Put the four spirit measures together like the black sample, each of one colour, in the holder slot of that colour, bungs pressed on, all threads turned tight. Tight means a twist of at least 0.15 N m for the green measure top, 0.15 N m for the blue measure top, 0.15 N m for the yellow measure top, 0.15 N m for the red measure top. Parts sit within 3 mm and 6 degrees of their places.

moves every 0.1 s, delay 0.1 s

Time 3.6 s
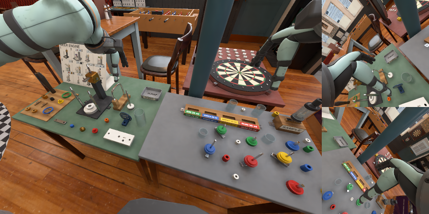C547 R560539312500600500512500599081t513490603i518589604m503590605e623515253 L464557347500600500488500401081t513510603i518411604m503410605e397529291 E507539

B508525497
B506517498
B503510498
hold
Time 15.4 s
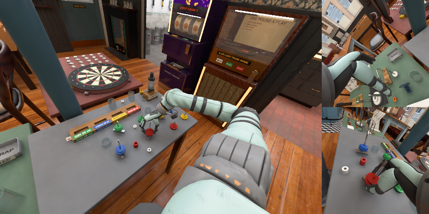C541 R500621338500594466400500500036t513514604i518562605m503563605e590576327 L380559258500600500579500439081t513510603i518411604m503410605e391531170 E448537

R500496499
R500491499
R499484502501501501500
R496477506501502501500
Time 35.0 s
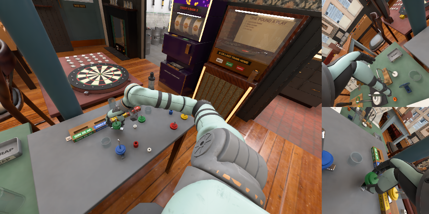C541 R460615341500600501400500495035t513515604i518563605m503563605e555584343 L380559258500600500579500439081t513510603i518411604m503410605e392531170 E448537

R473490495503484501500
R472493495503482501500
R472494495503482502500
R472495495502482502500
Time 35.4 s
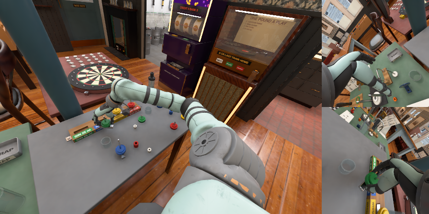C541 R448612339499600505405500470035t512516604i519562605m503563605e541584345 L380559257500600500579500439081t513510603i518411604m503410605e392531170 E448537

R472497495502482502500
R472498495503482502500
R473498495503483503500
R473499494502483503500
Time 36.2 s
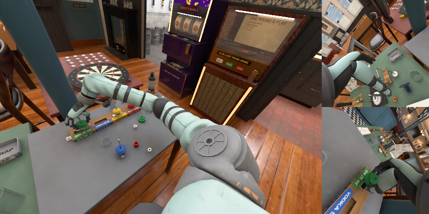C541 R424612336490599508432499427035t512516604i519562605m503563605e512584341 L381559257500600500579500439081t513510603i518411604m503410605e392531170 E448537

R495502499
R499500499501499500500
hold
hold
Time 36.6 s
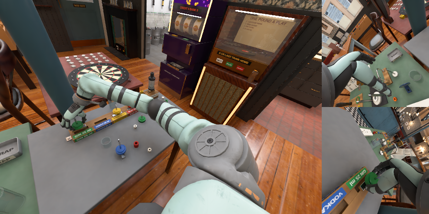C541 R420614335488599508437499422035t512516604i519562605m503563605e508584339 L381559257500600500579500439081t513510603i518411604m503410605e392531170 E448537

hold
hold
R501498501
hold
hold
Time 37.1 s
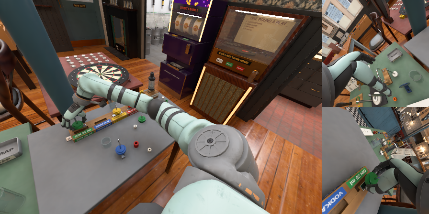C541 R420614336488599508437499422035t512516604i519562605m503563605e508584339 L381559257500600500579500439081t513510603i518411604m503410605e392531170 E448537

hold
R502498499500498501500
R502498498501494502500
R502499497501493501500
R503500498
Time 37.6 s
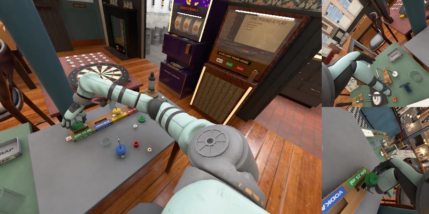C541 R421613335486599508441498419035t512516604i519562605m503563605e508585339 L381559257500600500579500439081t513510603i518411604m503410605e392531170 E448537

R504501499
R505502499
R505502499
R505502499
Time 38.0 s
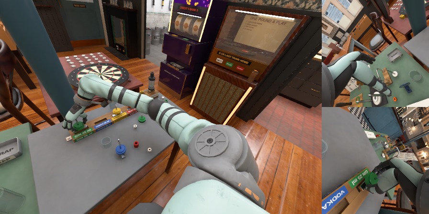C541 R422615335486599508443499418035t512516604i519562605m503563605e509585339 L381559257500600500579500439081t513510603i518411604m503410605e392531170 E448537

R503502500500500499500
R500502501498500497500
R497502501496500495500
R497502501496500493500
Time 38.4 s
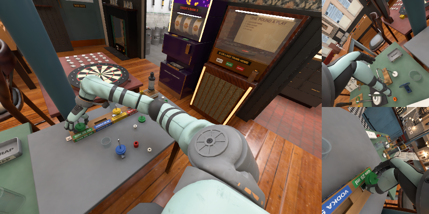C541 R423616335488599507443499418035t512516604i519562605m503563605e509585339 L381559257500600500579500439081t513510603i518411604m503410605e392531170 E448537

R497502501496500493500
R498501500497500495500
Rt502520495i498488497m502493498
hold
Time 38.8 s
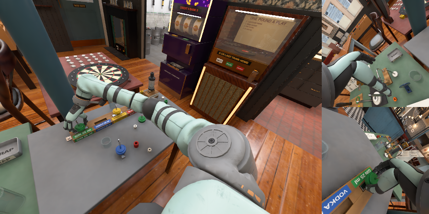C541 R421618336498600500443499418035t512516604i519562605m503563605e503582338 L381559257500600500579500439081t513510603i518411604m503410605e392531170 E448537

R501499500
Rt502519496i499489498
Rt501509498i499494499m500497499
Rt500499500i500499500m499500500
Ri500501500m500501500
Rt500499500i500502500m500502500
Rt500499500i500502500m501502500
Rt500497500i500503500m500503500
Rt500493500i500507500m500506500
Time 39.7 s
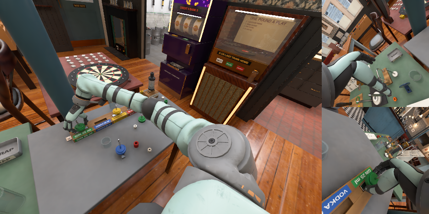C541 R421618336498600500443499418040t512513604i518565605m503565605e503582337 L381559257500600500579500439081t513510603i518411604m503410605e392531170 E448537

Rt500494500i500506500m500505500
Rt500496500
hold
hold
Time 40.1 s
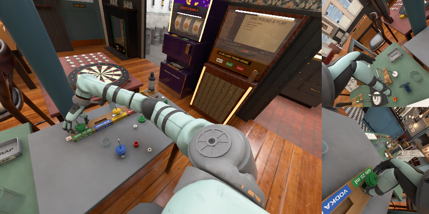C541 R421618336498600500443499418051t512507604i518571605m504571605e503582337 L381559257500600500579500439081t513510603i518411604m503410605e392531170 E448537

hold
R501494499
R501489499
R506486497499500499500
R513484494499501498500
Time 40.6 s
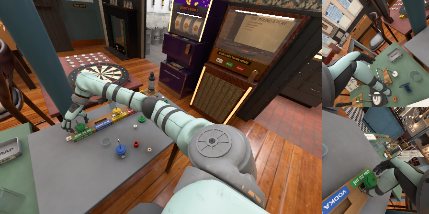C541 R421615335498600500443499418052t512507604i518571605m504571605e503581338 L381559257500600500579500439081t513510603i518411604m503410605e392531170 E448537

R522483491498502497500
R531483487496503495500
R538483484495504493500
R543483482494504493500
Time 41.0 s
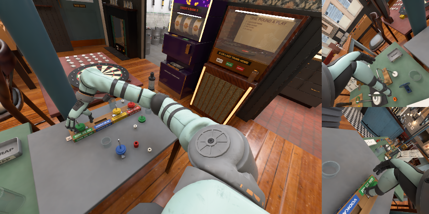C541 R432608331504600497440500420052t512507604i518571605m504571605e511580342 L381559257500600500579500439081t513510603i518411604m503410605e392531170 E448537

R545484480493504492500e534497510
R545485480493504492500
R544486481493505492500
R543487481493505492500
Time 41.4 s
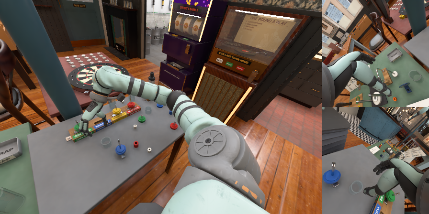C541 R452602322514598488434500424052t512507604i518571605m504571605e527578347 L381559257500600500579500439081t513510603i518411604m503410605e392531170 E448537

R540488482493504493500
R535491485494503494500
R527495488495502495500
R519499491496501496500
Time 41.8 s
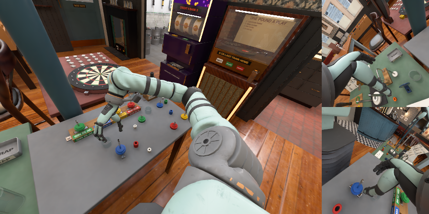C541 R468598315521595479430500429052t512507604i518571605m504571605e542573349 L381559257500600500579500439081t513510603i518411604m503410605e392531170 E448537

R511500495
R504499498499501499500
R501499499
hold
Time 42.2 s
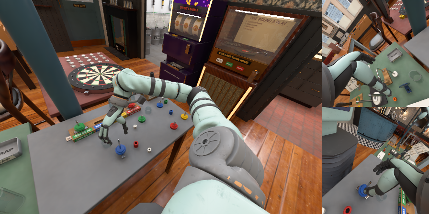C541 R472598313523594476429500430052t512507604i518571605m504571605e547572349 L380559257500600500579500439081t513510603i518411604m503410605e392531170 E448537

hold
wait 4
R500507499500499500500
R500516499
R500524499
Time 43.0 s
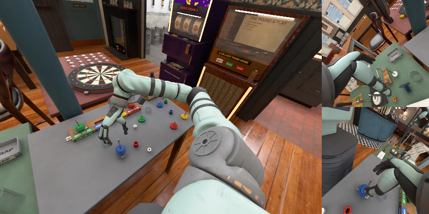C541 R472599313524594476429500429052t512507604i518571605m504571605e547573349 L381559257500600500579500439081t513510603i518411604m503410605e392531170 E448537

R501530499e500522493
R501532499e501523492
R501530499e501520492
R501523499
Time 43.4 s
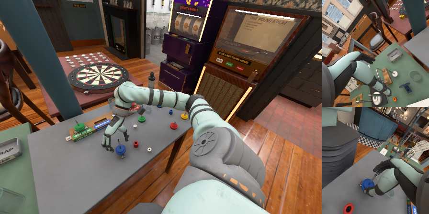C541 R472612313524594476430500429052t512507604i518571605m504571605e548581346 L381559257500600500579500439081t513510603i518411604m503410605e392531170 E448537

R501515499
hold
R500500499
hold
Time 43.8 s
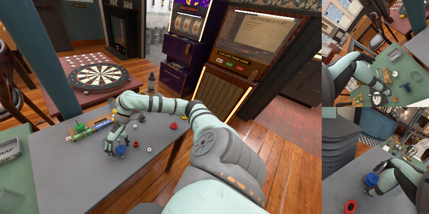C541 R472620313524594476430500429052t512507604i518571605m504571605e548586344 L380559257500600500579500439081t513510603i518411604m503410605e392531170 E448537

hold
Rt500504500i500497500m500497500
Rt500506500i500494500m500495500
R501499500
Rt500505500i500495500m500495500
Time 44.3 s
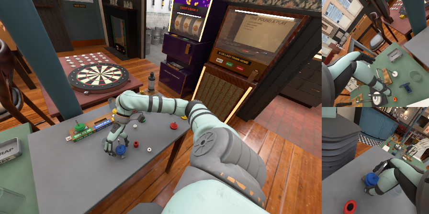C541 R472620313524594476430500429045t512511604i518568605m504568605e548586344 L380559257500600500579500439081t513510603i518411604m503410605e392531170 E448537

Rt500504500i500495500m500495500
Rt500504500i500495500m500495500
Rt500499500i499500500m500498500
Rt501507499i499497499
Rt501515498i499493499m500497499
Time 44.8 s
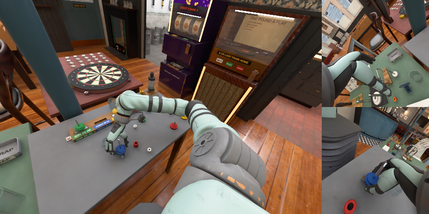C541 R472620313524594476429500429038t512513605i518563605m504563605e548586344 L380559257500600500579500439081t513510603i518411604m503410605e392531170 E448537

Rt502521496i500489498m500495499
Rt501519496i500489498m500494498
Rt501519495i500486497m500492498
Rt501519496
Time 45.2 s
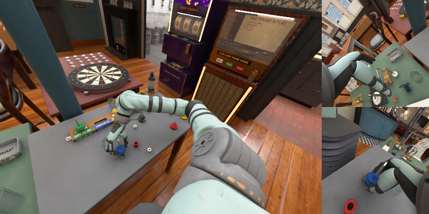C541 R472620313524594476429500429035t513516604i518563605m503564605e548586344 L380559257500600500579500439081t513510603i518411604m503410605e392531170 E448537

R501499499
hold
R500494499
R500488500500501499500
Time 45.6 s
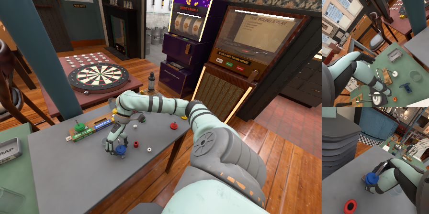C541 R472620313524594476429500429035t512515604i518562605m503563605e548586344 L380559257500600500579500439081t513510603i518411604m503410605e392531170 E448537

R497482503500504499500
R494479507501508500500
R491481511501512500500
R489485514501515499500
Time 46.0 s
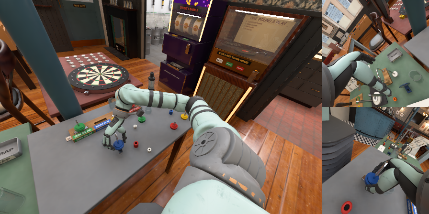C541 R470613316522594475423501436035t512515604i518562605m503563605e548582346 L381559257500600500579500439081t513510603i518411604m503410605e392531170 E448537

R487489515501516498500
R486492516501517499500
R486494517501518499500
R487495517501518499500
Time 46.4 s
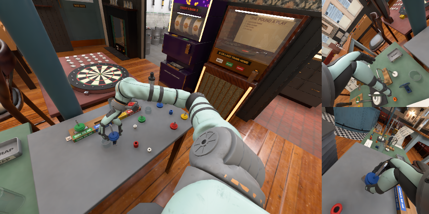C541 R463609323518594470410504457035t512515604i518562605m503563605e548578347 L380559257500600500579500439081t513510603i518411604m503410605e392531170 E448537

R487496516501518499500
R486497516501518498500
R486499516501517498500e493502500
R486499516501517499500
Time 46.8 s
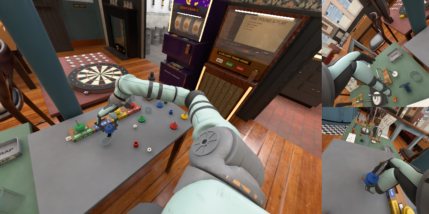C541 R457608330512594467402507483035t512515604i518562605m503563605e547576348 L380559257500600500579500439081t513510603i518411604m503410605e392531170 E448537

R487500516501518499500
R487500516501518498500
R487501516501518498500
R486501516501517499500
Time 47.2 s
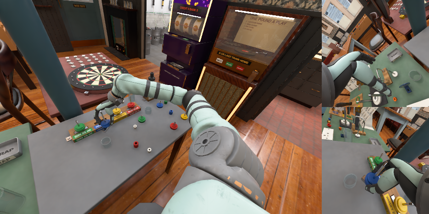C541 R450609338506594465401510510035t512515604i518562605m503563605e544576348 L380559257500600500579500439081t513510603i518411604m503410605e392531170 E448537

R486502516500517499500
R486502515500518498500
R487503515500517498500
R488504514500516499500
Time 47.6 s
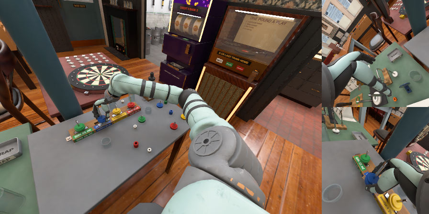C541 R443610346499593464408513536035t512515604i518562605m503563605e540576349 L380559257500600500579500439081t513510603i518411604m503410605e392531170 E448537

R489504512501514499500
R491504510501512499500
R494504506500509499500
R497503504500506500500
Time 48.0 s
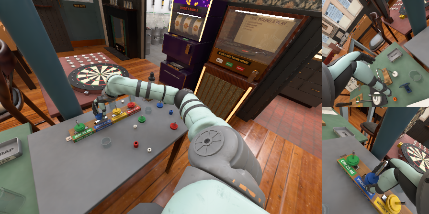C541 R438613351493593465417515554035t512515604i518562605m503563605e535576348 L381559257500600500579500439081t513510603i518411604m503410605e392531170 E448537

R499501502
hold
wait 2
R500499498501499500500
R498500498501497500500
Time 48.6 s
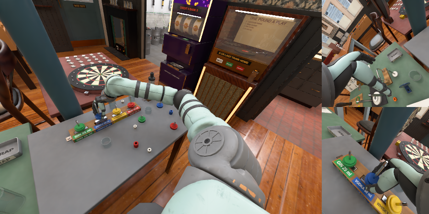C541 R438614352492593465419515557035t512515604i518562605m503563605e534577348 L381559257500600500579500439081t513510603i518411604m503410605e392531170 E448537

R497501499
R497502499
R497502499
R497502499
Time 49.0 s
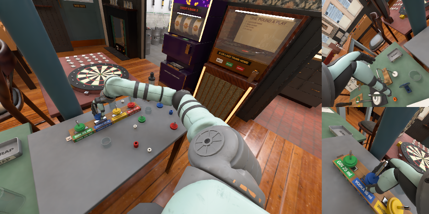C541 R436615352493594465418514555035t512515604i518562605m503563605e533577348 L381559257500600500579500439081t513510603i518411604m503410605e392531170 E448537

R500502499502500502500
R503502498504500505500
R505502498504500507500
R505502498504500507500
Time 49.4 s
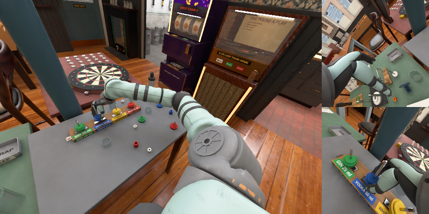C541 R436617352490594468417510555035t513515605i518562605m503562605e534579348 L381559257500600500579500439081t513510603i518411604m503410605e392531170 E448537

R504502497504500506500
R503501497503500504500
hold
Rt500520495m501493498
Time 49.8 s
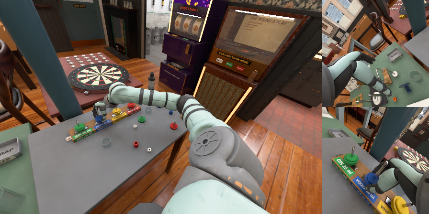C541 R437618351482595473417499555035t513515605i518562605m503562605e539582346 L380559257500600500579500439081t513510603i518411604m503410605e392531170 E448537

hold
Rt500515497i499491498m501495499
Rt500505500i500497500m500498500
Rt500499500i500501500m499500500
Rt500499500i500501500m499501500
Rt500498500i500502500m500502500
Rt500498500i500502500m500503500
Rt500495500i500506500m500506500
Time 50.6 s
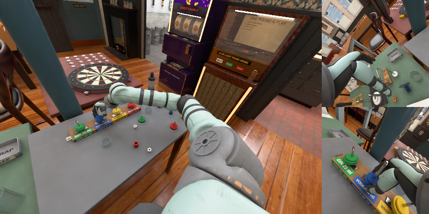C541 R437618351482595473417499555040t512512605i518565605m503565605e539582347 L380559257500600500579500439081t513510603i518411604m503410605e392531170 E448537

Rt500495500i500506500m500506500
hold
hold
Ri499501500
hold
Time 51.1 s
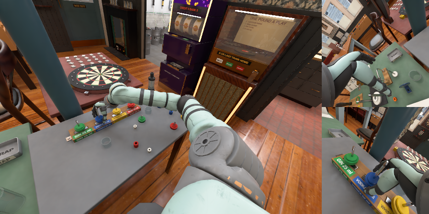C541 R437618351482595473417499555051t512507605i518571605m503571605e539582346 L380559257500600500579500439081t513510603i518411604m503410605e392531170 E448537

R500497500
R501492500
R501485499
R502476502
R503469506501499499500
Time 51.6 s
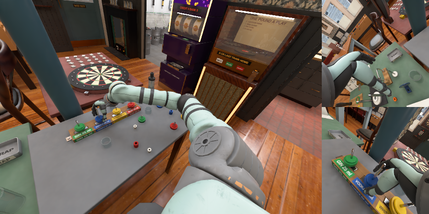C541 R437615351481595473417499555051t512507605i517571605m503571605e539580347 L380559257500600500579500439081t513510603i518411604m503410605e392531170 E448537

R506468515503497498500
R510471525505496497500
R514479536507494496500
R517488544508493495500
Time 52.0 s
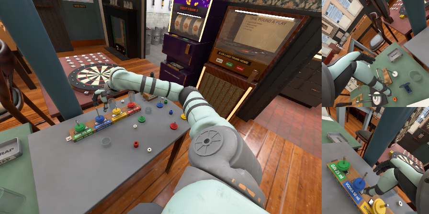C541 R440603359485596477415499552051t512507605i517571605m503571605e540572350 L380559257500600500579500439081t513510603i518411604m503410605e392531170 E448537

R519497547509493495500
R519506547510493495500
R518514545510493495500
R516520541509494496500
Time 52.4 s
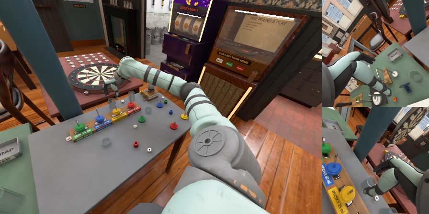C541 R448602379494599488409500542051t512507605i517571605m503571605e540569350 L380559257500600500579500439081t513510603i518411604m503410605e392531170 E448537

R513524532507495497500
R510525522506497498500
R506522512504499499500
R502516504
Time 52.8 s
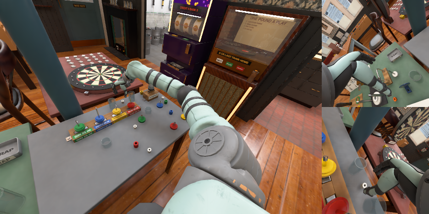C541 R453612395500600498406500535051t512507605i517571605m503571605e538573349 L381559257500600500579500439081t513510603i518411604m503410605e392531170 E448537

R501509500501500500500
R501502499
hold
hold
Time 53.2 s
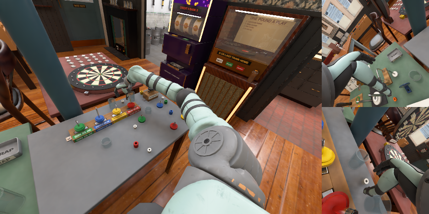C541 R454617396500600500406500535051t512507605i517571605m503571605e537575349 L381559257500600500579500439081t513510603i518411604m503410605e392531170 E448537

hold
R500503498t500502500i500497500m500497500
R500508498501500499500t500508500i500492500m500491500
R500512499t500511500i500488500m500488500
R500514499t500511500i500489500m500490500
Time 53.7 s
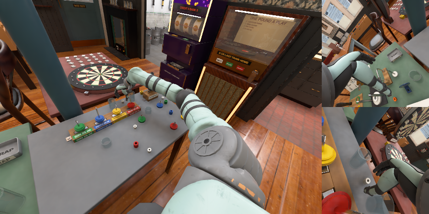C541 R454620396501600501406500535043t512511605i517566605m503566605e537576348 L380559257500600500579500439081t513510603i518411604m503410605e392531170 E448537

R500511498t500504500i500495500
R501507499t500504500i500497500
R501503499t500501500
Rt501508498i500494499m500497499
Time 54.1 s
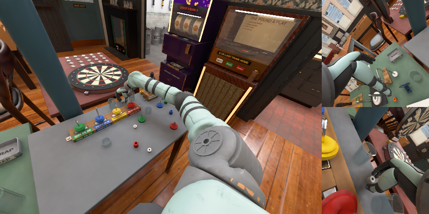C541 R454625396501600501406500535028t512518605i517558605m503558605e536579348 L381559257500600500579500439081t513510603i518411604m503410605e392531170 E448537

Rt500502500i500499500m500499500
Ri500501500
Rt500500501i500499500m500498500
Rt500504500i500496500m500495500
R501499498t500506500
Rt500506500i500496500m500495500
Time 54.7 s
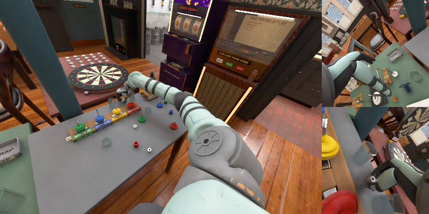C541 R454625396501600501406500535021t513522605i517555605m503555605e536579347 L380559257500600500579500439081t513510603i518411604m503410605e392531170 E448537

Rt500505500i500496500m500495500
Rt500505500i500495500m500495500
Rt500500499i500501500m500495500
Rt500505498i500498499m500499499
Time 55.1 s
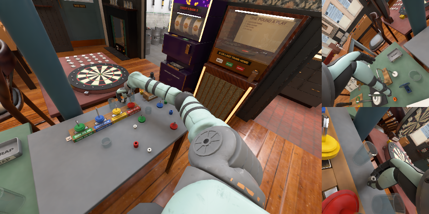C541 R454626396501600501406500535012t513526605i517551606m503550606e536579348 L381559257500600500579500439081t513510603i518411604m503410605e392531170 E448537

Rt501510497i500496498
Rt501512497i500494498m501499498
Rt500509498i500495499
hold
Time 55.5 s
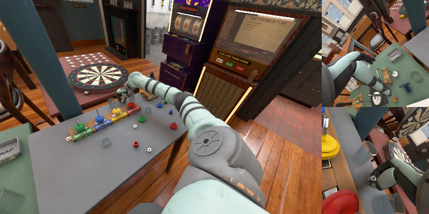C541 R454626396501600501406500535010t513528604i518551605m503550605e536579347 L380559257500600500579500439081t513510603i518411604m503410605e392531170 E448537

Rm500497499
Ri499494498
hold
R501493499
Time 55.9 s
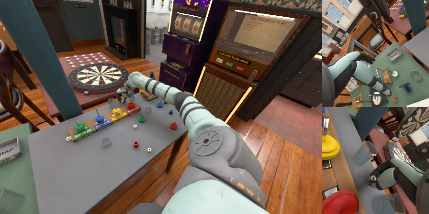C541 R454626396501600501406500535010t513528605i518551606m504551605e536579348 L381559257500600500579500439081t513510603i518411604m503410605e392531170 E448537

R501486498500499500500t501509497
R500477495500498500500i500494498
R500469489500497500500
R501464479500493500500m500496499
